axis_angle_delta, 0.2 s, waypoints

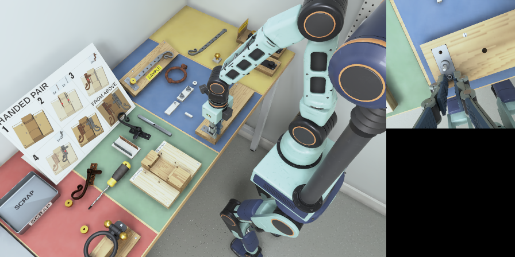R 308 96 43, -1 0 -100, 3 -100 0, 13. Base. Camera -68 633 1045, 37 -41 -83, -74 -67 -1

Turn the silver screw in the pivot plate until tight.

position: 0.1 -0.3 0.0; rotation: 0.01 0.01 1.00 28.5
base: 0.0 0.0 0.0
